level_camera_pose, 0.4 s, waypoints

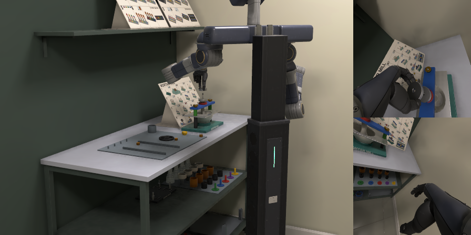R 614 493 2749, 0 100 0, -37 0 93, 84, tips 15 -3 124, 23 96 125, 7 96 125, -10 40 66, -22 39 60. L 153 398 2832, 0 100 0, 14 0 -99, 44, tips 15 -15 124, 25 -74 125, 6 -75 125, -11 -43 56, -22 -42 51. Base. Camera 644, 0 20 98, 100 1 0
R653623937500600500463500593084t500500500i500500500m500500500r500500500l500500500 L538599958500600500514500401044t500500500i500500500m500500500r500500500l500500500 B500500500

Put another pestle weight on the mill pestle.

Rt500499500i500501500 L538604958500600500513500401029t502473494i498513497m500515496l501501500
